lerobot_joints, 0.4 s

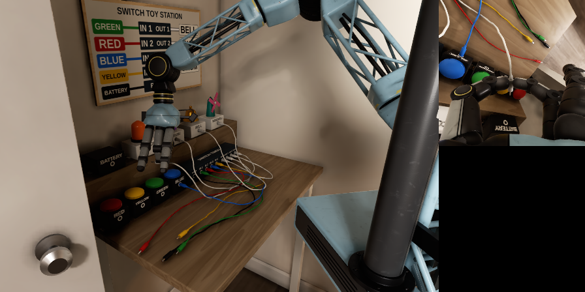R joints -14 43 51 95 -20 61 -98, 458 532 179, -25 6 -97, -94 24 26, 3, tips 0 -16 159, 30 107 170, 0 11 161, -30 112 168. Torso joints 438. Base. Camera -346 504 528, 92 -17 -35, -18 -98 0
{"j1.pos": -13.5, "j2.pos": 42.6, "j3.pos": 50.5, "j4.pos": 95.4, "j5.pos": -20.0, "j6.pos": 61.1, "j7.pos": -98.3, "grip.pos": 2, "thumb_x.pos": 0.0, "thumb_y.pos": -16.0, "thumb_z.pos": 158.6, "index_x.pos": 30.3, "index_y.pos": 107.0, "index_z.pos": 170.0, "middle_x.pos": 0.0, "middle_y.pos": 10.8, "middle_z.pos": 160.8, "ring_x.pos": -30.3, "ring_y.pos": 112.0, "ring_z.pos": 167.5, "t1.pos": 438.0, "forward.pos": 0.0, "left.pos": 0.0, "turn_left.pos": 0.0}

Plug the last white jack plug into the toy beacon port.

{"j1.pos": -11.1, "j2.pos": 43.4, "j3.pos": 47.7, "j4.pos": 92.6, "j5.pos": -14.8, "j6.pos": 58.2, "j7.pos": -89.3, "grip.pos": 0, "thumb_x.pos": 0.0, "thumb_y.pos": 0.5, "thumb_z.pos": 147.1, "index_x.pos": 30.3, "index_y.pos": 104.5, "index_z.pos": 171.2, "middle_x.pos": 0.0, "middle_y.pos": -14.2, "middle_z.pos": 142.8, "ring_x.pos": -30.3, "ring_y.pos": 113.5, "ring_z.pos": 165.8, "t1.pos": 438.1, "forward.pos": 0.0, "left.pos": 0.0, "turn_left.pos": 0.0}
